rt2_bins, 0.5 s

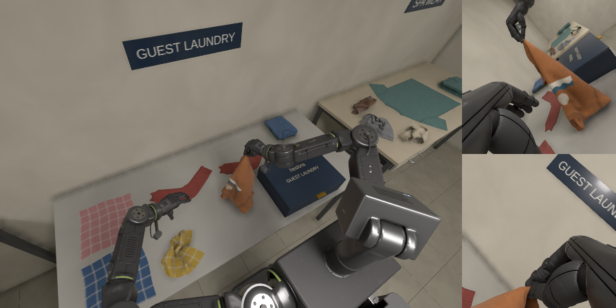R 553 -64 407, 41 12 -91, 87 24 42, 0, tips 12 36 104, 18 41 105, 3 40 106, -11 38 102, -23 39 92. L 495 278 304, 11 -33 -94, -28 89 -35, 81, tips 13 10 103, 18 -89 104, 3 -90 105, -11 -90 102, -24 -88 86. Base. Camera 86 314 1116, 54 -34 -77, -49 -87 5

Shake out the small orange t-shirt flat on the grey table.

0 124 119 185 131 118 169 255 128 128 128 128 128 128 128 128 128 128 128 128 128 128 128 133 115 137 105 120 125 0 128 128 128 128 128 128 128 128 128 128 128 128 128 128 128 128 128 128
